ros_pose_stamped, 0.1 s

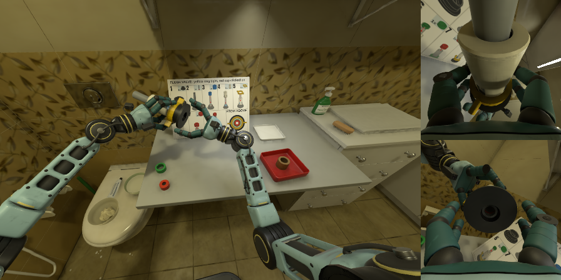R 586 -17 1043, 49 83 27, 58 -54 60, 104, tips 18 -61 131, 19 60 131, -19 60 131, -19 -60 131. L 621 38 1061, 53 -84 -7, -18 -19 97, 41, tips 19 30 131, 19 -27 130, -19 -43 130, -19 44 131. Base. Head -11 41. Camera 137 -16 1322, 73 -15 -66, -20 -98 0
right_pose: {position: {x: 0.5859, y: -0.0173, z: 1.0430}, orientation: {x: -0.397, y: -0.456, z: -0.784, w: 0.142}}
right_gripper: {position: 0.1040}
right_thumb: {thumb_x: 0.0183, thumb_y: -0.0606, thumb_z: 0.1314}
right_index: {index_x: 0.0186, index_y: 0.0596, index_z: 0.1313}
right_middle: {middle_x: -0.0186, middle_y: 0.0597, middle_z: 0.1310}
right_ring: {ring_x: -0.0186, ring_y: -0.0600, ring_z: 0.1311}
left_pose: {position: {x: 0.6209, y: 0.0385, z: 1.0606}, orientation: {x: 0.722, y: 0.113, z: 0.272, w: 0.626}}
left_gripper: {position: 0.0415}
left_thumb: {thumb_x: 0.0185, thumb_y: 0.0302, thumb_z: 0.1306}
left_index: {index_x: 0.0186, index_y: -0.0274, index_z: 0.1303}
left_middle: {middle_x: -0.0186, middle_y: -0.0433, middle_z: 0.1302}
left_ring: {ring_x: -0.0186, ring_y: 0.0436, ring_z: 0.1311}
base: {forward: 0.0000, left: 0.0000, turn_left: 0.000}
head: {pan: -0.200, tilt: 0.721}

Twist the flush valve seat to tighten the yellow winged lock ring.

right_pose: {position: {x: 0.5753, y: -0.0347, z: 1.0382}, orientation: {x: -0.386, y: -0.470, z: -0.785, w: 0.117}}
right_thumb: {thumb_x: 0.0183, thumb_y: -0.0612, thumb_z: 0.1314}
right_index: {index_x: 0.0186, index_y: 0.0597, index_z: 0.1312}
right_middle: {middle_x: -0.0186, middle_y: 0.0592, middle_z: 0.1317}
right_ring: {ring_x: -0.0186, ring_y: -0.0601, ring_z: 0.1310}
left_pose: {position: {x: 0.6200, y: 0.0386, z: 1.0609}, orientation: {x: 0.721, y: 0.114, z: 0.272, w: 0.627}}
left_gripper: {position: 0.0266}
left_thumb: {thumb_x: 0.0184, thumb_y: 0.0155, thumb_z: 0.1275}
left_index: {index_x: 0.0176, index_y: -0.0014, index_z: 0.1203}
left_middle: {middle_x: -0.0196, middle_y: -0.0003, middle_z: 0.1192}
left_ring: {ring_x: -0.0196, ring_y: 0.0015, ring_z: 0.1193}
base: {forward: 0.0000, left: -0.0001, turn_left: 0.000}
